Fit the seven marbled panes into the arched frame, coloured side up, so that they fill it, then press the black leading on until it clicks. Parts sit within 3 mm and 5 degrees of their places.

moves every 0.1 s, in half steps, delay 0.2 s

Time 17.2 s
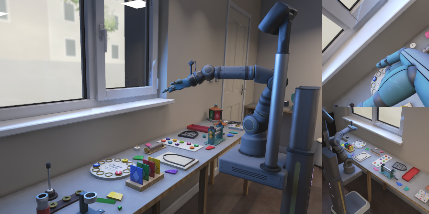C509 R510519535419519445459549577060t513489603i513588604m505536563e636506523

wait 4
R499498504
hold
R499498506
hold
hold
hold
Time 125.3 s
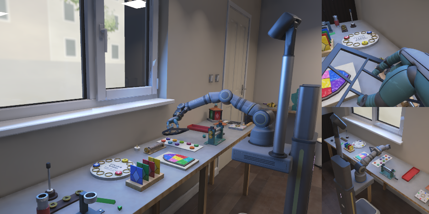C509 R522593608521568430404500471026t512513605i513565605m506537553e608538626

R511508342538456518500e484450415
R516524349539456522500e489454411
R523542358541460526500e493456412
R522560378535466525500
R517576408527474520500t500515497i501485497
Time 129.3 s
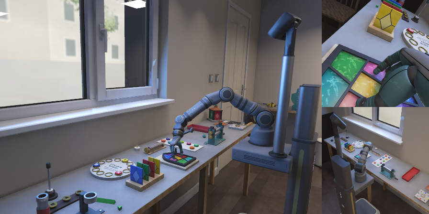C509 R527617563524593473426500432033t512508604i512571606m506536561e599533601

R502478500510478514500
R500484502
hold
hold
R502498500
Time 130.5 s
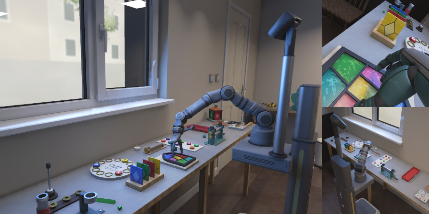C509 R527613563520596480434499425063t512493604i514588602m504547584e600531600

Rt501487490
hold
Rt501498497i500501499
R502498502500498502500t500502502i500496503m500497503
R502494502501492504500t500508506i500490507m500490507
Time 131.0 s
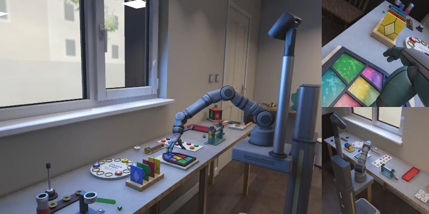C509 R527613563520596480434499425081t513469590i518610590m504610591e600531600

R502490502505484509500t500510508i500493506m500493505
R502494500508478513500t500503502i500498501m500500499e498498486
R502504500510474516500t500497497i500499501m500499501
R502518500508478511500t500499499i500496503m500496503
R502526502505486507500m500496504
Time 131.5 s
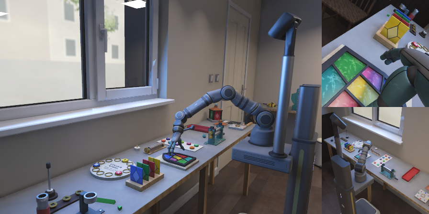C509 R527612563517597485441498419081t513476596i518603595m504604595e601530600

R500522502m500496503
Rt500503502i500498501
Rt500503502
R502500500t500503502
Rt500503502i500496502m500498501
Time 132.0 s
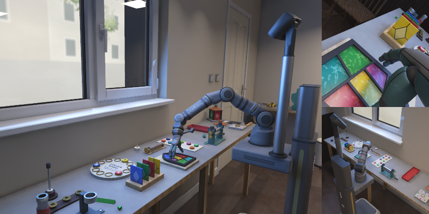C509 R527616564514598489448498415081t513478596i518598599m504599600e599532598

Rt499500500i500501500m499500500
R502502502t500500501i500501500
R502506502i500502499m500501499
R502512502
R500516502
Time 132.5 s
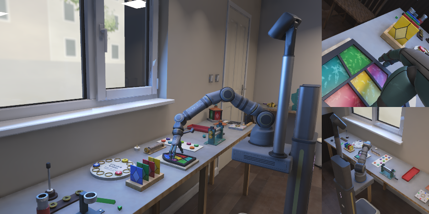C509 R527617564514598489448498415081t513480598i518598599m503599600e599532598

R500516502
R500520500t499501500
R502524500t498501499m499500501
R502526500
R502528500502500498500t498502500m498500502
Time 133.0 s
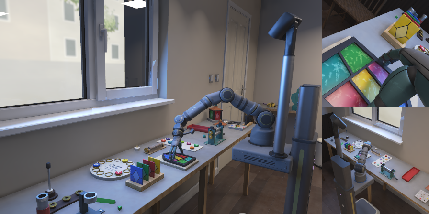C509 R527618564513598488448497415081t514479598i518599599m505599599e599533599

R502528500t500502500
R502530500t498503502i500498501m498501501
Rt498506503i500495502m498499501
Rt498507504i500495502
Rm498499501
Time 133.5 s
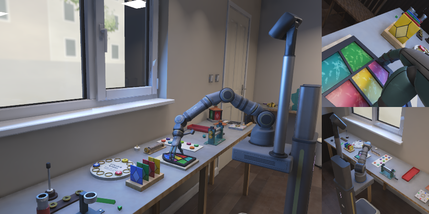C509 R527619564512599489448496415081t515479597i518598599m506600598e599534599

Rt498508504i500498501
Rt498509504i500498501
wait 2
R504500499t498508503i500499500
R504470501
R508426501497500493500t497502501i500504498m498502500
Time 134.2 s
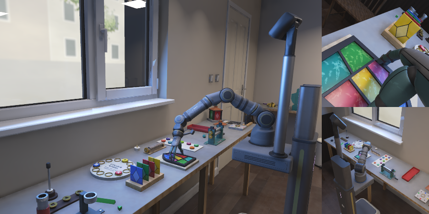C509 R527618564512599489448497415081t515480598i518594601m505600597e599534598

R514382504494500489500t498493496i500512493m499507496
R531364511483500475500t499486491i500516490m500511493
R544372514475500460500t500487490i500512491m500509494
R558404518468500445500t501493493m500505496e502502527
R564438521463498434500e489526535
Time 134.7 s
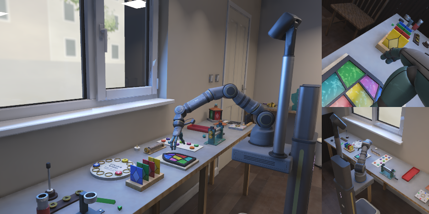C509 R531598564524595483447498415081t512472593i518608592m504609593e604526598

R566472522461498434500i500501499
R560494519464498438500
R552510516471500449500
R543516512477500460500
R529514508485500476500
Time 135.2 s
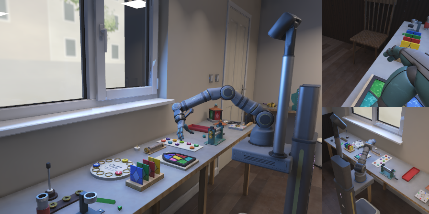C509 R545591567561570463447500415081t513469589i518610590m504611591e601531604

hold
hold
hold
hold
hold
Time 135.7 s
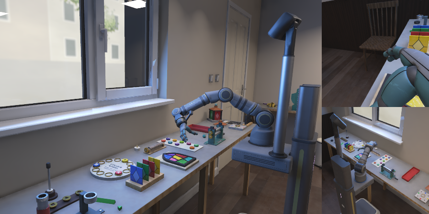C509 R548592568568561459447501415081t513469589i518610590m504611591e600534606

hold
hold
hold
R502500500
hold
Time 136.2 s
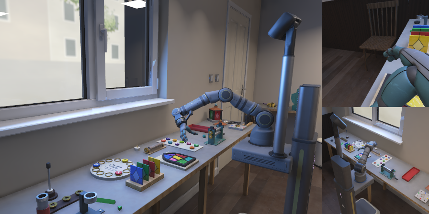C509 R548592568568561459447501415081t513469589i518610590m504611591e600534606

hold
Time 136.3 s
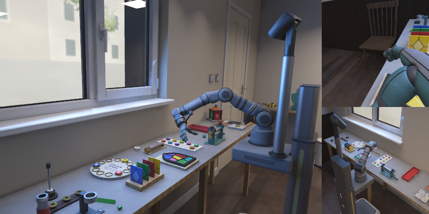C509 R548592568568561459447501415081t513469589i518610590m504611591e600534606

hold
hold
hold
hold
hold
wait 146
done
